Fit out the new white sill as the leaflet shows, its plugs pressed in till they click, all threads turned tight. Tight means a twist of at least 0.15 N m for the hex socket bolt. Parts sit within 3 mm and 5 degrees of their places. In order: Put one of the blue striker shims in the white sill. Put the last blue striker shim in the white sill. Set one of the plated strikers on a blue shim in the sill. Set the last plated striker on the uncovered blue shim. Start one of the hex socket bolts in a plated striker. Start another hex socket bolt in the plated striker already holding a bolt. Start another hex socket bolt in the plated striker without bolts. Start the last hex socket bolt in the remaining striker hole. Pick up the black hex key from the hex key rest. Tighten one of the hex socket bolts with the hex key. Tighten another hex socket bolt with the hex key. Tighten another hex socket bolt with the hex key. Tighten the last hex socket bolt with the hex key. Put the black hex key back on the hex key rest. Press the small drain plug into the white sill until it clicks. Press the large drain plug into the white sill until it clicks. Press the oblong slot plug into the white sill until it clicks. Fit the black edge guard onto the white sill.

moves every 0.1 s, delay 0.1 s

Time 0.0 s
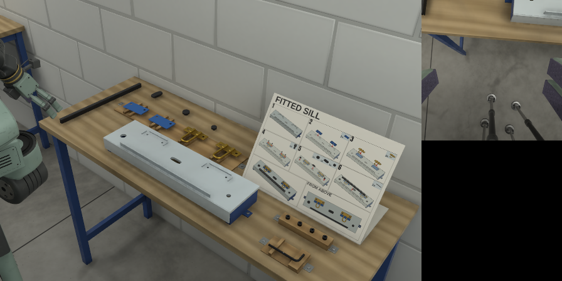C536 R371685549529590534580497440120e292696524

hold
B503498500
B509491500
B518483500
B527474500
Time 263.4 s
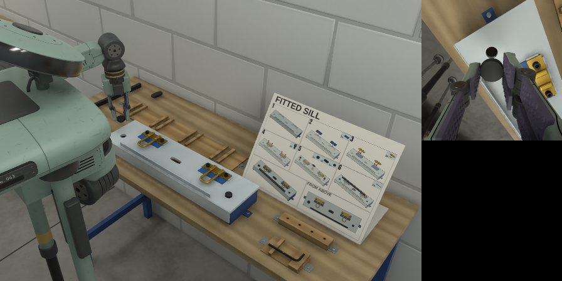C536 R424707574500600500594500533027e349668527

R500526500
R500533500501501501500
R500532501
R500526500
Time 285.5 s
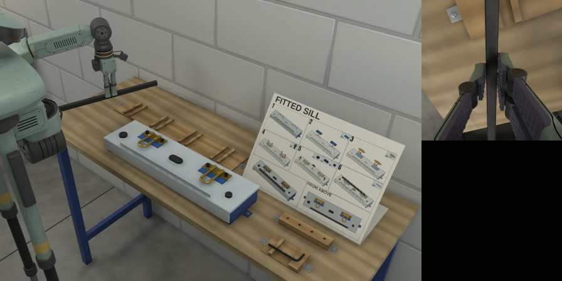C536 R404716628500600501550501413013e323672593

R532497445499519500500
R533497445499519499500
R532497445499520499500
R531497445499520500500
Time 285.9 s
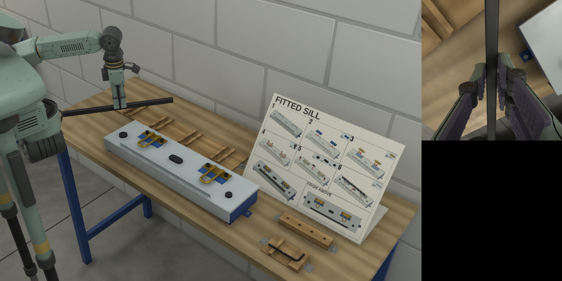C536 R419714603500600501521501402013e329670596

R532497445499519500500
R533497444499519500500e542494517
R533497445499519500500e549498518
R532497445499520500500e553496515
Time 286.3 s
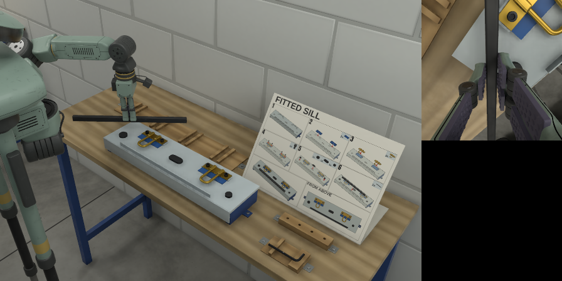C536 R432713580500600501493501400013e343666602

R532496445499520499500
R532496445499519499500
R532497445499519499500
R533497445499519500500e569495498
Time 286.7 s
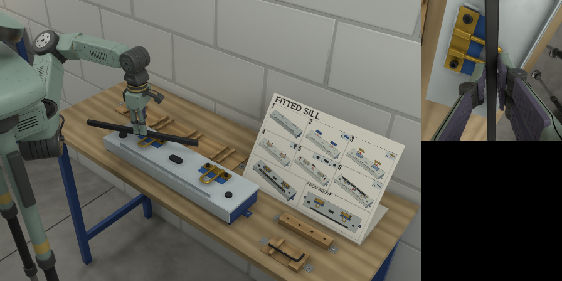C536 R445711557500600501466500406013e366662606

R533496445499519500500e573504496
R532497447499519499500e575511491
R527498455500516499500e562508487
R520500465500512499500e543501486
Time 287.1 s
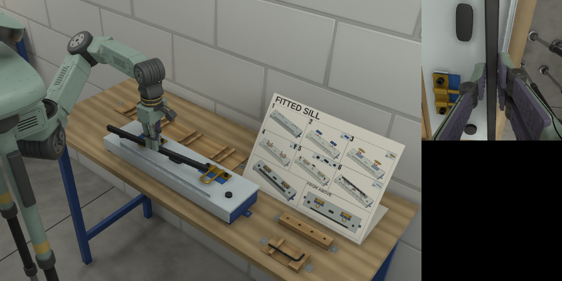C536 R458710535500600500442500419013e396662603

R511504480499507499500
R505509491499504499500
R502508498
R500503500500500500500
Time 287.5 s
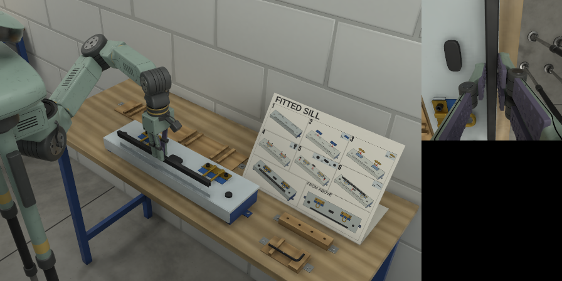C536 R462713527500600500434500425013e408663599

hold
hold
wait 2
R501508500
R501516499
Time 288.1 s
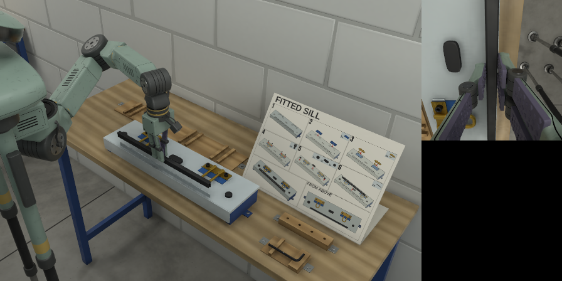C536 R462713527500600500435500424013e408663599

R501517499
R501512500
R500506500
R500502500
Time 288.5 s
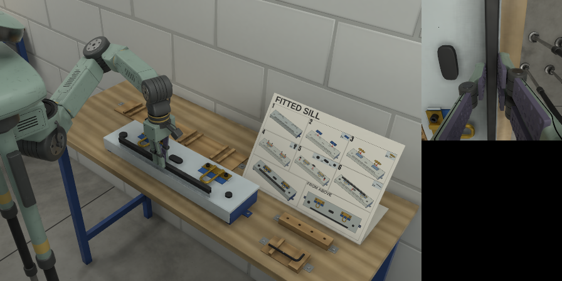C536 R462719527500600500435500424013e409665600

hold
hold
R500503500
R500505500
R500507500
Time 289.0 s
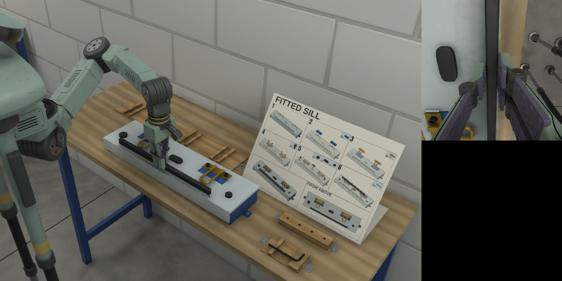C536 R462720527500600500435500424013e409666600

R500506500
hold
hold
R500502500
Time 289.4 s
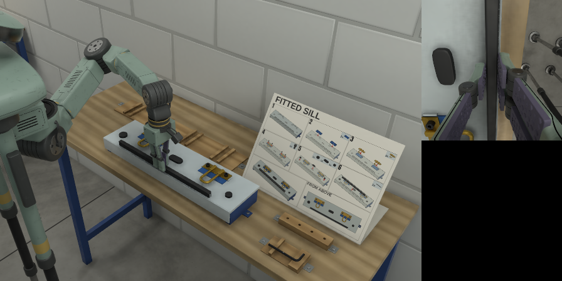C536 R462722527500600500435500424013e409667600

R500503500
hold
hold
R500502500
R500501500500500500515
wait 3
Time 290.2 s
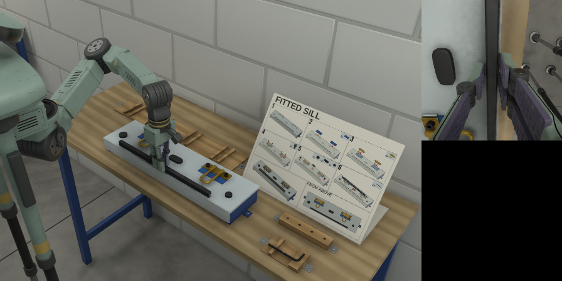C536 R462722527500600501435500424017e409666600

hold
hold
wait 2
R500489500
R500477500500500499540
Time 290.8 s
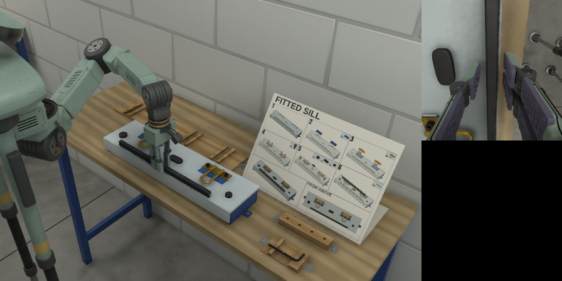C536 R462722527500600500435500424028e409667600

R500469500500500493540
R500469499500500486540
R500470498501500478540
R500474497501500473540
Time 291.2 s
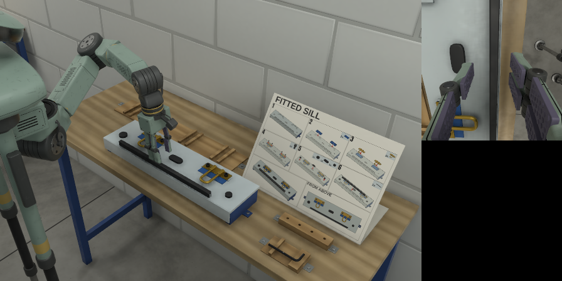C536 R462711527510599500435507424044e405662600

R500480498501500477537
R500488499500500485500
R501494499500500492500
hold
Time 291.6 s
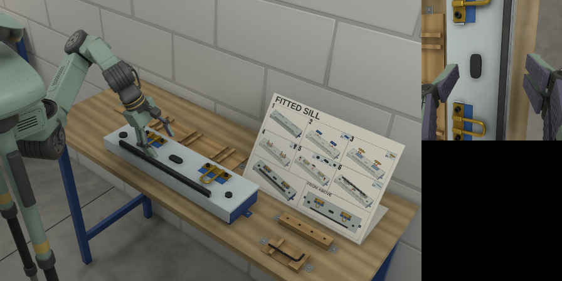C536 R462702526542591501441528425084e394661603

hold
hold
hold
hold
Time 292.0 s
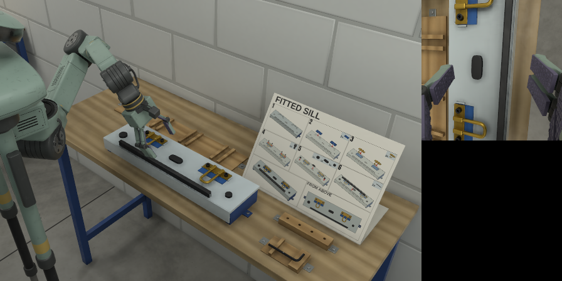C536 R462702526543590502441529425090e393661603

hold
hold
hold
hold
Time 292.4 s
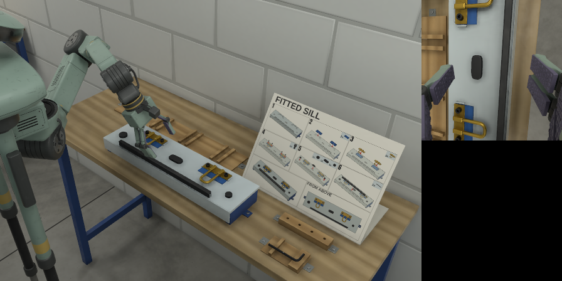C536 R462702526543590502441529425090e393661603

done
